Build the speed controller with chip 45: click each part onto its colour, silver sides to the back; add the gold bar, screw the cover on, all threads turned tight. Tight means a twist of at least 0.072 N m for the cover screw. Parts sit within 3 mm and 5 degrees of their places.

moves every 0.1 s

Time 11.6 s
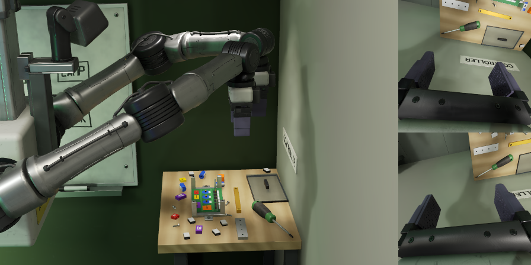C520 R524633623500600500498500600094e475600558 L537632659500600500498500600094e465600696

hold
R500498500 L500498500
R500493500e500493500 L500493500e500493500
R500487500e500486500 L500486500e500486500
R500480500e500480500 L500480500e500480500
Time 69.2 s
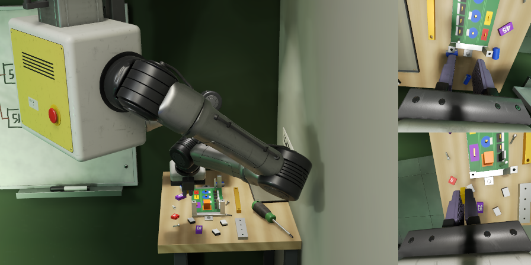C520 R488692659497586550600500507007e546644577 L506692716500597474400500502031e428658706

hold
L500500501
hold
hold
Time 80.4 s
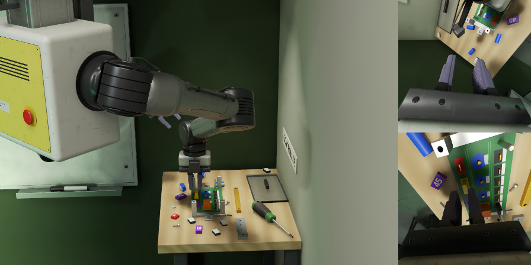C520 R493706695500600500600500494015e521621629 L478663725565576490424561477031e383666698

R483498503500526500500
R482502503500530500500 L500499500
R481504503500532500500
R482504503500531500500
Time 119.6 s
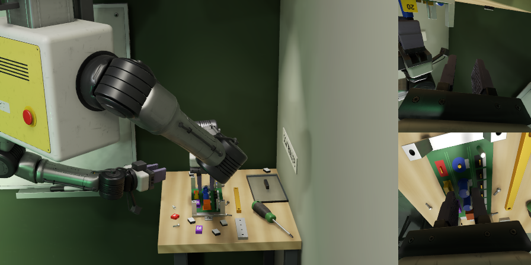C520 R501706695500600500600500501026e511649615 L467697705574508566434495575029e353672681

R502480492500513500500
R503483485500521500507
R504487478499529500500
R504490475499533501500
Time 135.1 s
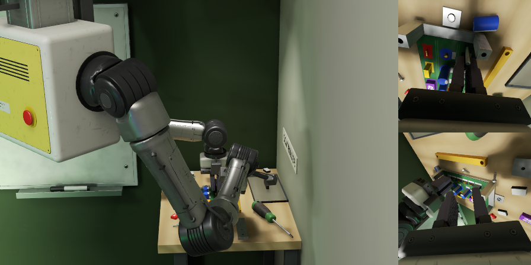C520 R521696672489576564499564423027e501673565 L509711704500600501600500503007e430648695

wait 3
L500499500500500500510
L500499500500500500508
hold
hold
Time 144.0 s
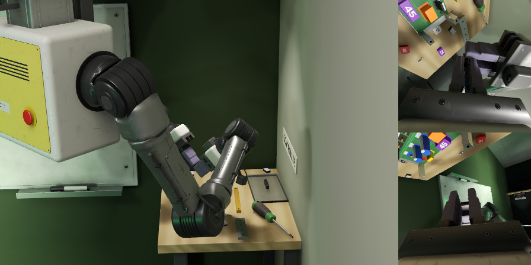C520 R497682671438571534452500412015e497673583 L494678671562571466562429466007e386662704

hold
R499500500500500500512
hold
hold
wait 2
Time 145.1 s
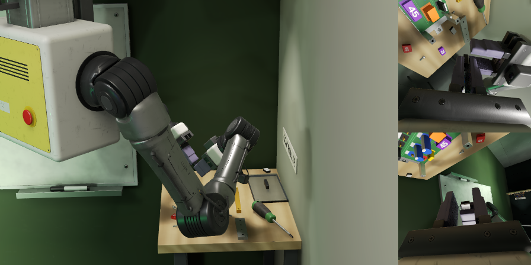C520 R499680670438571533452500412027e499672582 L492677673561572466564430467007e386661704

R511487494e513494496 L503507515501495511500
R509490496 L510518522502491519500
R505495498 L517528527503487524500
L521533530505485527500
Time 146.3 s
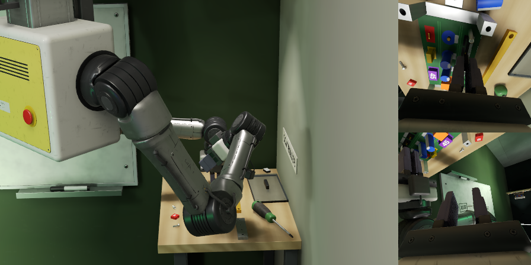C520 R502677668438571533452500412027e503670580 L509708698499600500600501503007e429648696

L501506500
L500503500
L500501500
hold
hold
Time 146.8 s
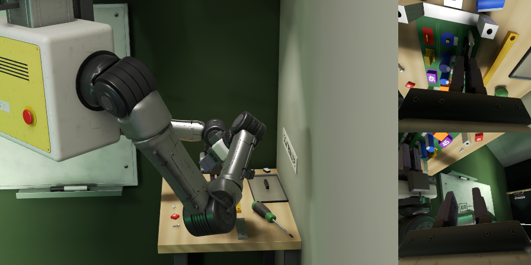C520 R502676668438571534452500412027e503670580 L509709699500600500600500502007e429649695

L500501500
L500502500
L500505500
L500507500500499500500
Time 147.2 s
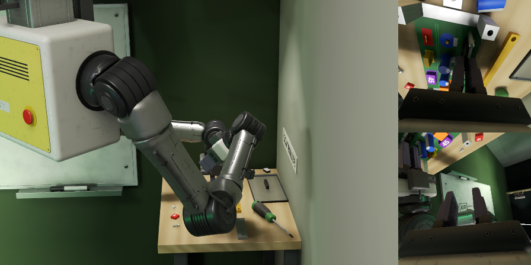C520 R502676668438571534452500412027e503670580 L509710699500600500600500502007e429649695

L500508500
L500510500
L500512500
R500500500 L500513500
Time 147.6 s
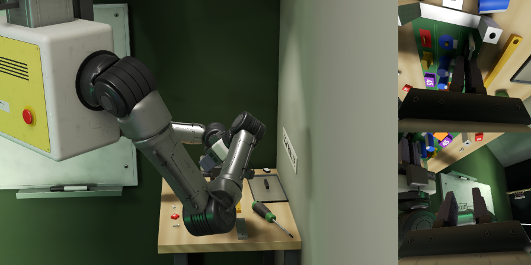C520 R502677669438571534452500412027e503670580 L510712698500600501600500503007e430649693

L499514500
hold
L499511500
L499507500
L499503500
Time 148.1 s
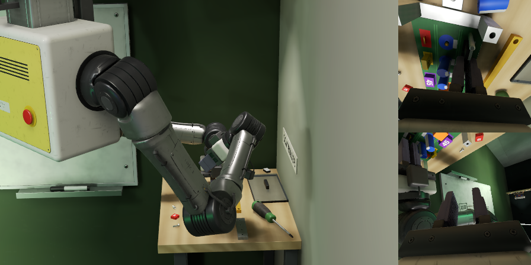C520 R502677668438571534452500412027e503670580 L510712698500600501600500503007e430649694

L500499500
hold
L500498500499500500500
hold
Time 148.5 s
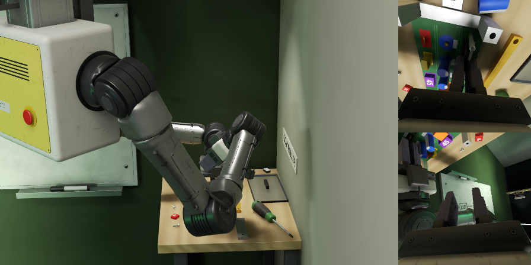C520 R502676668438571534452500412027e504670581 L509712699500600500600500503007e429649694

hold
L500499500500500500510
L500499500500500500508
hold
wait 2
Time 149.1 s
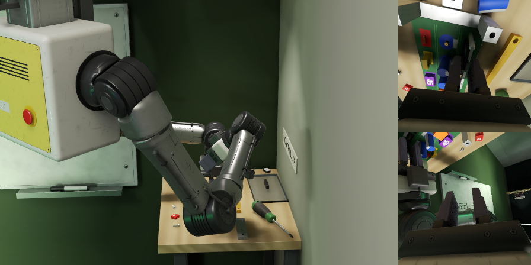C520 R502676668438571534452500412027e503670581 L510711698500600500600500503015e429649694

hold
L500499500
L500496500
L500491500
L500485500
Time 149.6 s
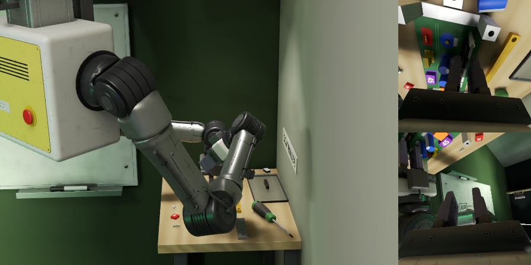C520 R502676668438571534452500412027e503670580 L509710698500600500600500503015e429649695

L500483500
L500485501
L500490501
L500495500
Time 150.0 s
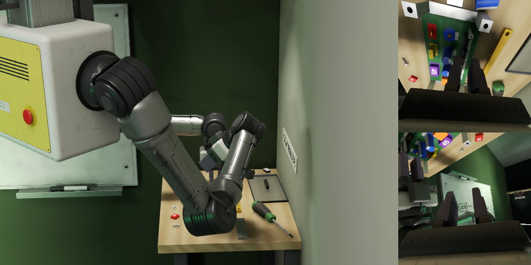C520 R502676668438571534452500412027e503670580 L509704699500600500600500503015e428648697

hold
hold
hold
R498496498499501497500e505498498 L498494499498499500500
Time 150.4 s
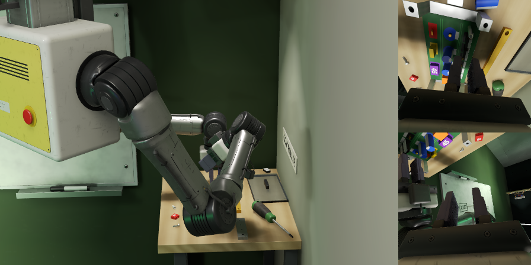C520 R502676668438571533452500412027e503670580 L509703699500600500600500503015e428648697

R495490496497503494500e511496495 L496485498496498499500
R492482493494505489500e521490493 L493472498492495499500
R490478491492506486500e528485495 L490463498489493499500
R491480492493505487500e525484498 L490457497487492499500
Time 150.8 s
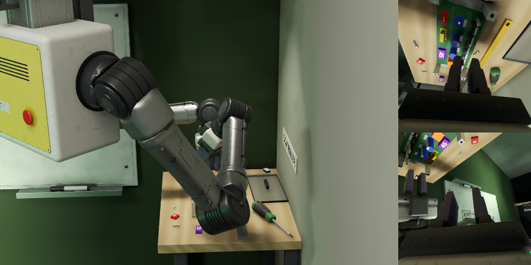C520 R498669665453583530446500416027e511666578 L506691698502599488599499511015e424648701

R493486494495504491500e517488501 L489458496487493499500
R496493497 L491467497490494499500
L494479499493496500500
L497490498496498500500
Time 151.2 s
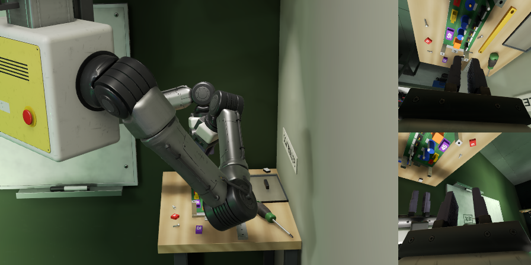C520 R497666664459586529444500417027e515663578 L503679697504597475598500518015e420647704

R500500500
hold
hold
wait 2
B503497495
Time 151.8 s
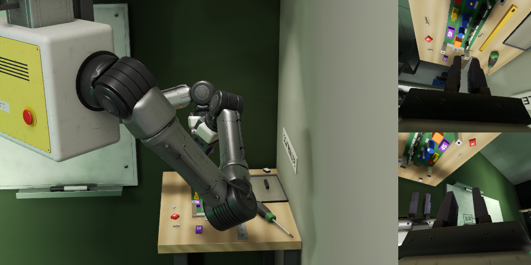C520 R497666664458586529444500417027e515663578 L503678696504597474598500519015e420647704

B511490481
B521480463
B527474452
B528476454
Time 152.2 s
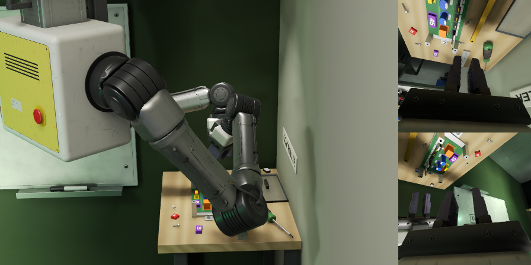C520 R512666657461586532437500423027e523663569 L521678688502597474600500510015e439647704

L500500500 B521484467
hold
hold
hold
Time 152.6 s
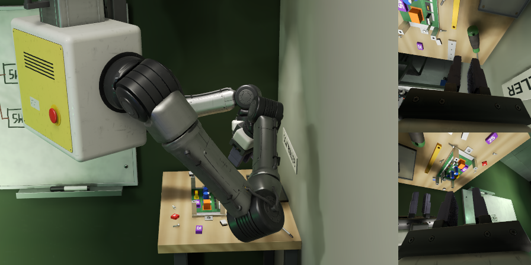C520 R523666652463586534432500426027e528663564 L533678683501597474600501504015e453647703

hold
hold
hold
hold
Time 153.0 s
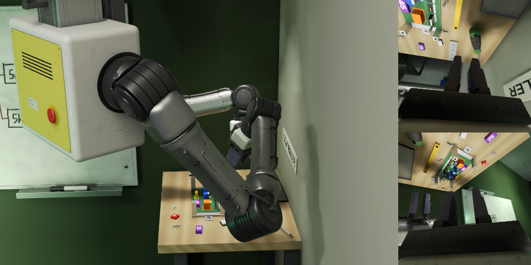C520 R522666652463586534432500426027e528663564 L532678683501597474600500504015e452647703

hold
hold
R500501500 L500501500
R500507500e500506500 L500507500e500506500
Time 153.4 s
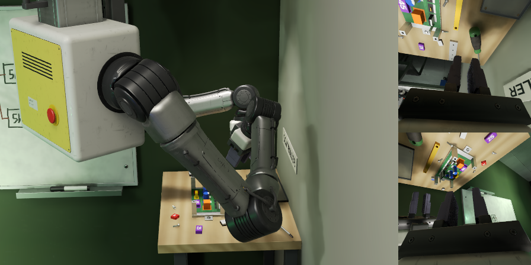C520 R522667652463586534432500426027e528663564 L533678683501597474600500504015e452647703

R500515500e500515500 L500515500e500515500
R500522500e500522500 L499523500e500522500
R499525500e499523499 L499525500e500524499
R500525500e499522499 L500524500e500522499
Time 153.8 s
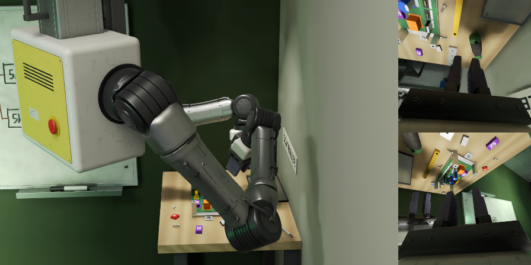C520 R522675652463586534432500426027e527671564 L532687683501597474600500504015e452655703

R500520500e500521500 L501520500e500520500
R501512500e502517502 L500512500e501516501
R500504500 L500504500
hold
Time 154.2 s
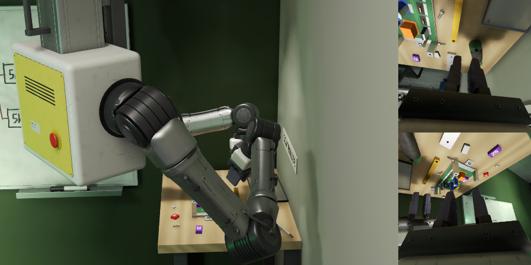C520 R522681652463586534432500426027e528678564 L532692683501597474600500504015e452662703

hold
hold
hold
L497501503500495501517
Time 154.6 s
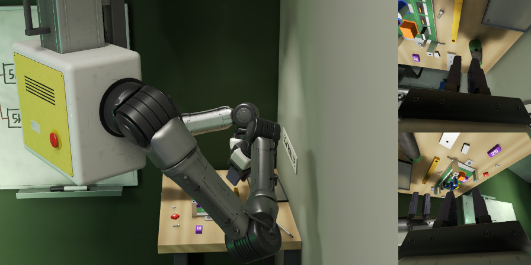C520 R522681652463586534432500426027e528677564 L532692683501597474600500505015e452661703

L495502507501489503500
L490504513502480505500
L486506517502473507500
L483507521502468508500
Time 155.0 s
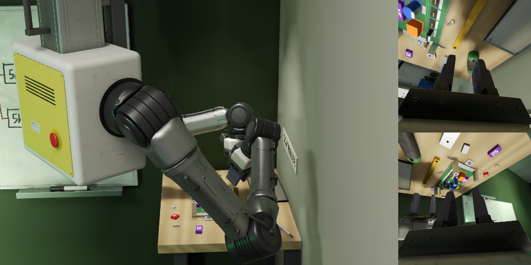C520 R522681652463586534432500426027e528677564 L528694689501597477593508535032e448663704

L483506521502467508500
L483506522503466508500
L483506521503466507500
L483507522502465507500e483505506
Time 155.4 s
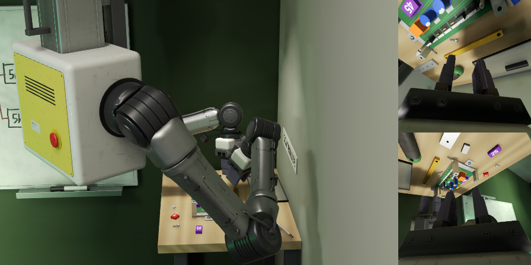C520 R522681652463586534432500426027e528677564 L521697698501598481564514575032e441667705

L483507521502465507500e483501510
L483506522502465507500
L483506521503466506500
L483506521503466506500
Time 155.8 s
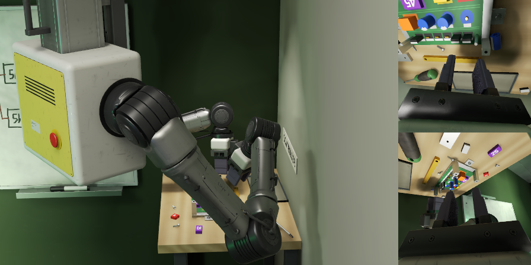C520 R522681652463586534432500426027e528677564 L514699707501599485519515597032e435668708

L484506521503465505500
L483506522503465505500
L483507521503465505500
L483507521502466504500
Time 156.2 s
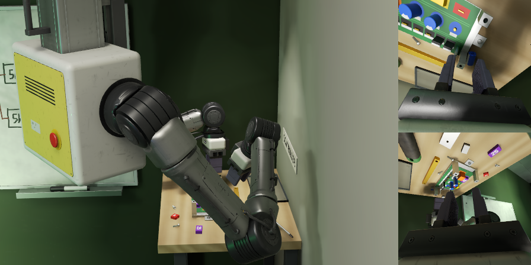C520 R522681652463586534432500426027e528677564 L508702716500599489468510594032e429672707

L483506521502465503500
L483506522503465503500
L483506521503465503500
L483506521503465503500
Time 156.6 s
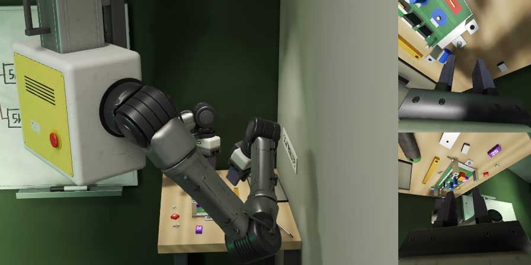C520 R522681652463586534432500426027e528677564 L501704725501600493426505567032e424675706

L483506521503465503500
L483506521503465502500
L483506521503466502500
L484506520503467501500
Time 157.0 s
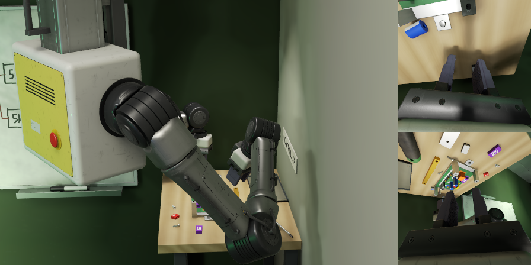C520 R522681652463586534432500426027e528677564 L494707734500600497403501524032e421677704

L485506519503469501500
L488505515502475501500
L492503510501484501500
L497501505501492500500
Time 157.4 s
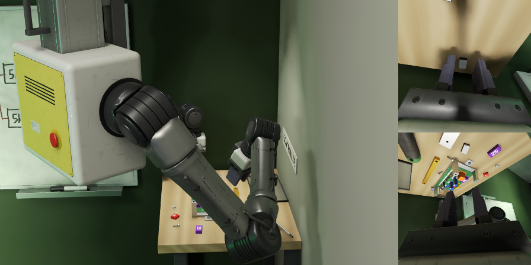C520 R522681652463586534432500426027e528677564 L490708740500600500400500493032e419679702

L499500502
hold
hold
L500504500
L500508500500500500500
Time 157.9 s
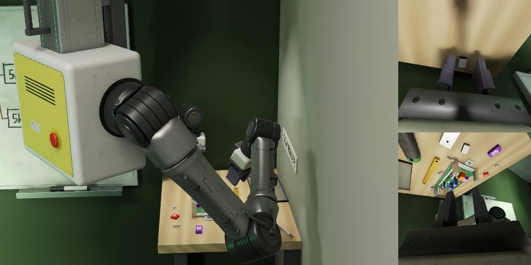C520 R522681652463586534432500426027e528677564 L490709740500600500400500492032e419679702

L500513500500499500500
L501516500
L500517500
L500514500
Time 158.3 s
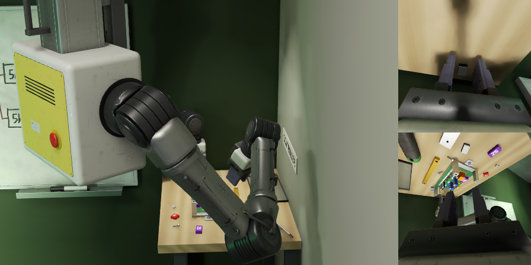C520 R522681652463586534432500426027e528677564 L490715740500600500400500491032e419680700

L500510500
L501505501
hold
L500500500
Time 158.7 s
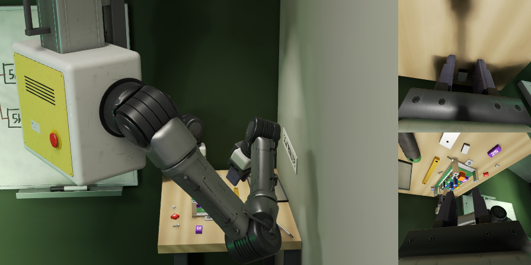C520 R522681652463586534432500426027e528677564 L490718740500600500400500491032e419680700

hold
L500500500500499500478
hold
hold
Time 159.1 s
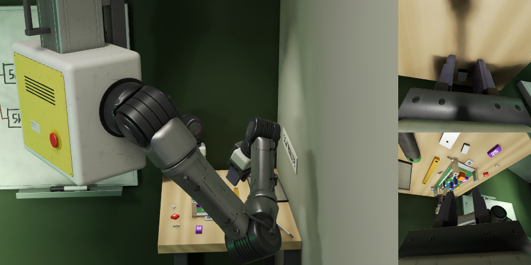C520 R522681652463586534432500426027e528677564 L490718740500600500401500490029e419680700

hold
hold
hold
hold
L500500500500500500494
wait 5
L500498500
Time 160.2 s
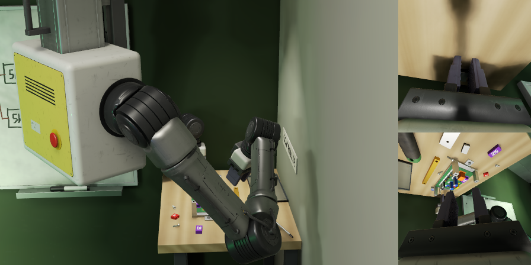C520 R522681652463586534432500426027e528677564 L490718740500600500401500490015e419680700

L500495500
L500489499500501500500
L500484497501502499500
L501479489504506496500
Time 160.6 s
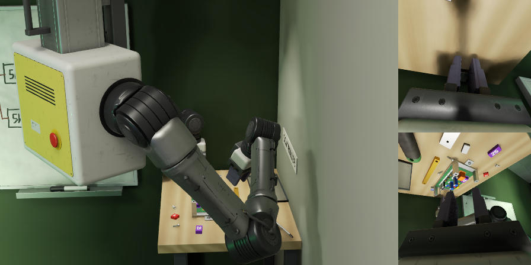C520 R522681652463586534432500426027e528677564 L490712739501600501400502492015e419680700

L501479479508510493500
L502480466513516490500
L503482458518520488500
L504483453521522488500e464510487
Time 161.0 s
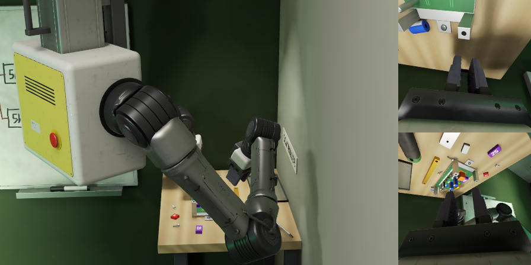C520 R522681652463586534432500426027e528677564 L491704725519596520403516518015e409684696

R499499501500500500493 L504483452522522488500
R495498505498500500500e507494505 L504482453523521490500
R489496509494500501500e514487512 L504482452524520491500
R481492517489500501500e521478525 L504481452526520492500
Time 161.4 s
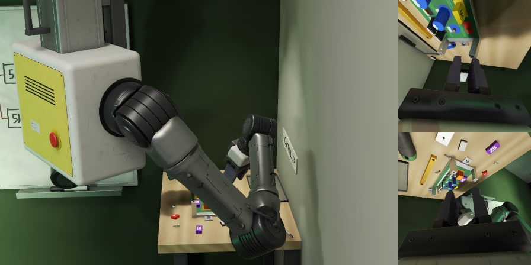C520 R519680654462588529432495427024e530675566 L492696705542581541416517551015e397686692

R473488524485500502500e524471539 L503481452527519493500
R467486529483500502500e523465550 L503480453528517494500
R465485530482500502500e517461555 L503480453529515495500
R466485529482500501500e512457556 L503481453529513496500
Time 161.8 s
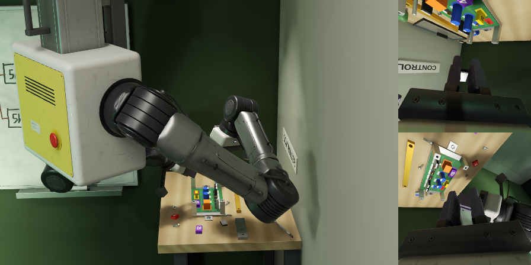C520 R506674666460591507433476430020e540661585 L492688685560556557432498573015e392688688

R468486526483500501500e506458552 L502482457528511497500
R476490520487500501500e500470539 L502486468522508498500
R485493513492500500500e498480525 L501490479515505499500
R493497506496500500500e499490512 L501495489507502499500
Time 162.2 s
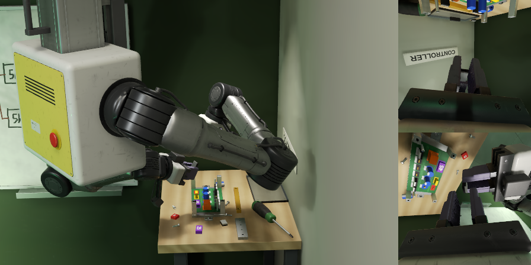C520 R497670674459591492433464435020e541648602 L492683673567537564439479577015e394690684

hold
R500500500 L500500500500500500500
L500500501
R499500500
